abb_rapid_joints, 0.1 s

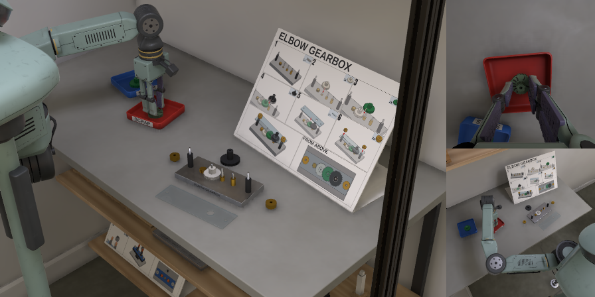R joints -60 98 83 97 82 96 54, 740 101 36, 0 0 -100, -100 3 0, 30. Torso joints 618. Base. Camera -470 -1032 981, 67 50 -55, 59 -81 -2
MoveAbsJ [-59.9,97.8,83.0,96.6,81.5,96.0,54.1], vmax, fine, tool0;
g_MoveTo 30.0;
Set_torso [617.9];
Set_base [0.0,0.0,0.0];

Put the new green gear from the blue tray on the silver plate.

MoveAbsJ [-59.6,99.7,81.2,93.8,79.7,97.9,55.8], vmax, fine, tool0;
Set_base [-0.2,-0.1,0.0];
